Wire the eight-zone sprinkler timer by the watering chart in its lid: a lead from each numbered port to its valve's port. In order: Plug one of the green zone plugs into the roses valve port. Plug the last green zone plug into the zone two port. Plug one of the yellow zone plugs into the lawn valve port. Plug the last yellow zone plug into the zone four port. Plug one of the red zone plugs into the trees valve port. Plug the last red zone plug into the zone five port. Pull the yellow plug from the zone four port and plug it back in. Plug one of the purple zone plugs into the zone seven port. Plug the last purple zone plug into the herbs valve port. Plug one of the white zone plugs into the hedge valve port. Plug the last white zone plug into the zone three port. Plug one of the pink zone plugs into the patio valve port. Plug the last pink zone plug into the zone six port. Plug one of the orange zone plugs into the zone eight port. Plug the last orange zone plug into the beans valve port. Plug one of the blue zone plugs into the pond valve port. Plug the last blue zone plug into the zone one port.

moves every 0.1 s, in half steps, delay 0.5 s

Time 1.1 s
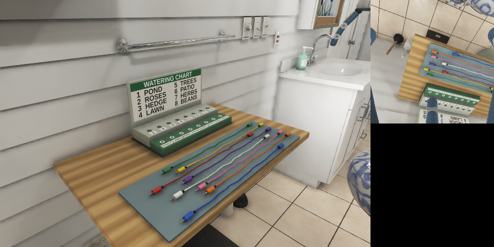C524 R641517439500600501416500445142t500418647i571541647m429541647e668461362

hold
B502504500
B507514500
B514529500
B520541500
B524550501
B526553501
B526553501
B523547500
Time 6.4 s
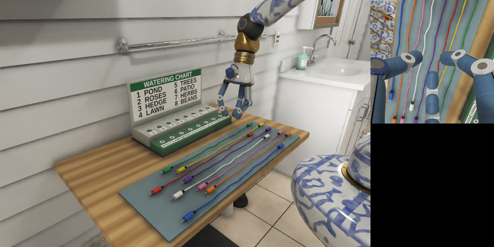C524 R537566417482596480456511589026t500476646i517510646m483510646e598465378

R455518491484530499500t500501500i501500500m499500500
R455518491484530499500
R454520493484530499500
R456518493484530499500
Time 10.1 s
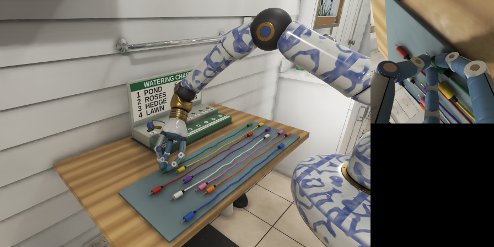C524 R485601400475574438571558540008t500490647i511506647m488506647e554506401

R499498502506500506500m507497497
R496498505520500522500
R494496506531500532500t500501500i495498498m505498498e522448478
R494496506535500533500
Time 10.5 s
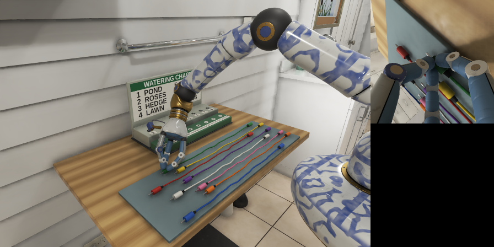C524 R485601400475574438571558540004t500495646i511506646m489506646e554506401

R496498505528500524500t500500499i496499498m504499498
R501498503515500511500t500495500i499501499m501501499
Rt500489501i503504500m497504500
R501498498t500488501i505504500m495505500
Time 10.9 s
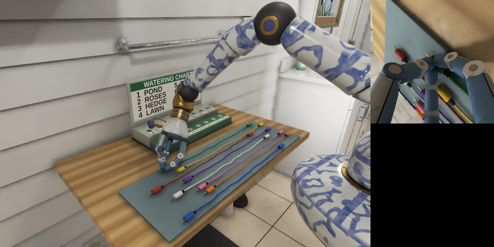C524 R484601401465577447563562547003t500495646i511505647m489504646e557500399

Ri505504501
Ri503502500
Rt500499500
hold
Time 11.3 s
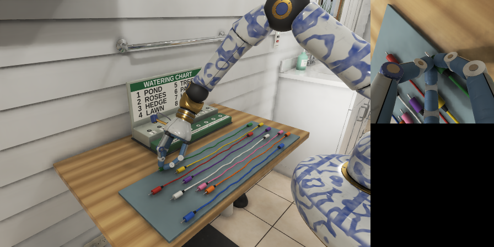C524 R483601402456579457556562555005t500492646i511505646m489505646e560495397

hold
R500504500500506500500
R499510502500508500500
R499510502500506500500
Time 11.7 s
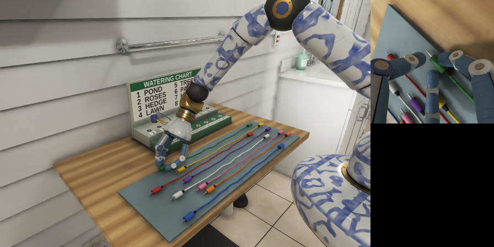C524 R483600402456579457556561555020t500482646i515509647m485509646e560494397

R502508501
hold
hold
hold
Rt500505500i496498500m503500501
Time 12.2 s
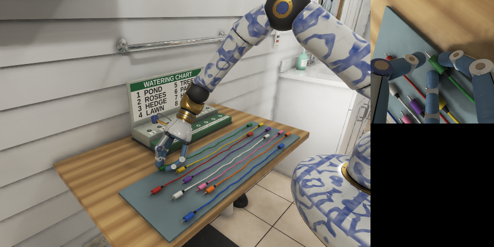C524 R483601402455579458558562553020t500482647i515509646m484509646e560494397

hold
Rt500505500i500501500m503499501
Rt500505500i501501499m505499500
Rt500505500m503500500
R498502499t500502498i495497498m503499498
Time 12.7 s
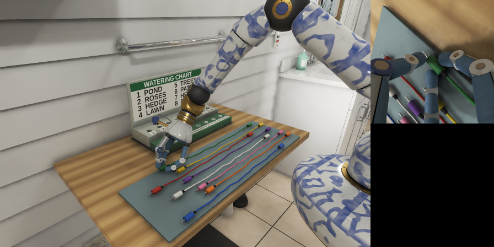C524 R484602402455579458558562553019t500482647i516509646m485507646e560495397

Rt500503498i492496498m505498497
hold
R500484500
R501456498t500503498
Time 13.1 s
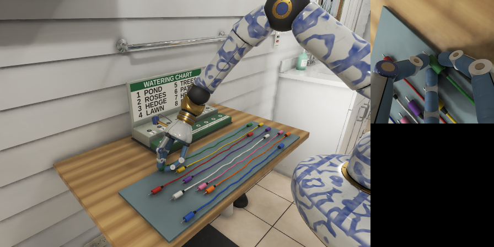C524 R484602402455579458558562553013t500488647i516509647m488506647e560495397

R508436509504500506500t500501499i495498497m504499498
R523436527510498514500t500499500i496498498
R536452548518498523500
R546474562524496527500i495499498
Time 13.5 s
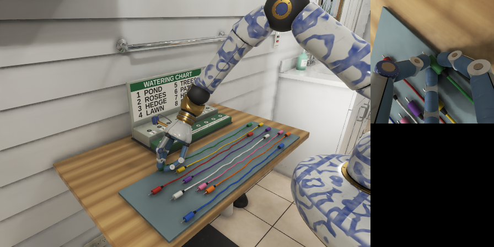C524 R483602402455579459559562553011t500489646i514508647m488505646e560495397

R553488569528496531500m504500499
R554494571528496531500t500501500i495499498
R554496571528498531500
R552498571529498531500
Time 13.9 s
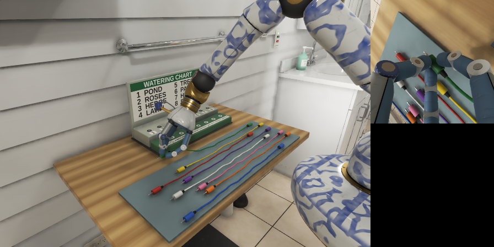C524 R486590406449578462554563556010t500489645i514507646m488505646e565488395

R543508565527498526500i495498498
R526524555521498520500i494498498m505499498
R507528536513498513500i495498498m504499498e496526530
R501518517i496499498m504500498
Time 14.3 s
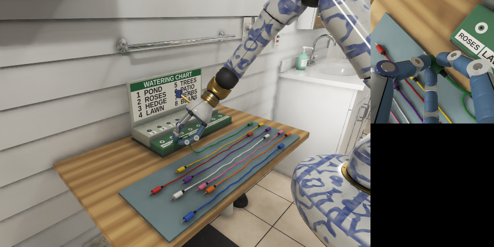C524 R496587421434571476539560569010t500489645i514507646m488505646e578482401

hold
hold
hold
R491512508494498504500i495499498
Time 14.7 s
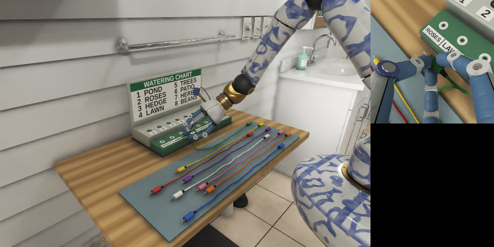C524 R503590433423562486529554579010t500490646i514507646m488505646e586483409

R485522514490496509500
R487522514
R493512508497498503500
R495506502
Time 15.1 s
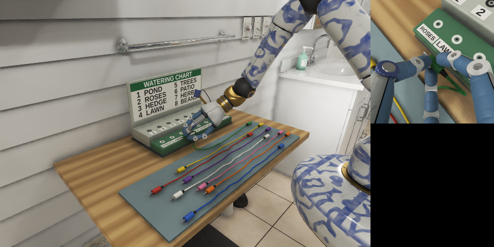C524 R503591435422561487528553580010t500490646i514507646m488505646e585486411

R497508503
hold
R499500502499500502500i497499499m503500499
R499500504494492506500i499500500m501500500
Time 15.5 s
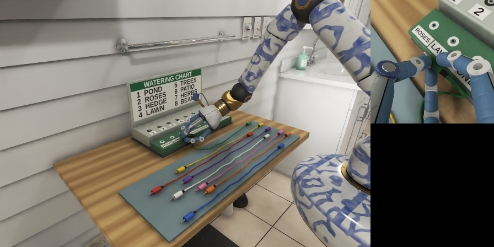C524 R501595437420557482524558578010t500490645i514507646m488505646e583491416

R498504506487484513500t500499500i501500500m499500500
R499506508483480518500t500498500i501501500m499501500
R499506508483478519500m499501500
R497506508483478519500
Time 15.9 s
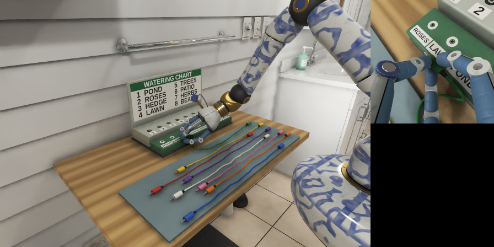C524 R500596437420557482523558578010t500490645i514507646m488505646e582493417

R498506506483482519500
R501504504489490513500
R501500503496496505500
hold
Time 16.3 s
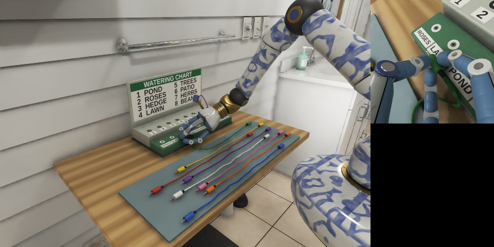C524 R500597438418547468509567574013t500489645i515507647m487505646e583499423

hold
Rt500498500m500501500
Ri499499500
hold
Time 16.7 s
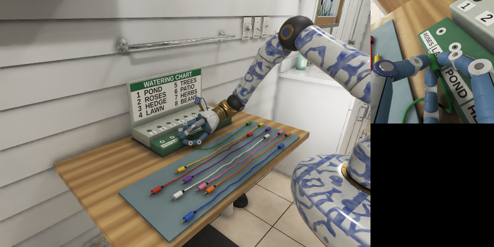C524 R500598439418535455494573568014t500488646i515508647m486506646e583510430

hold
Ri499500500
hold
Rt500503501i495498500m504499500
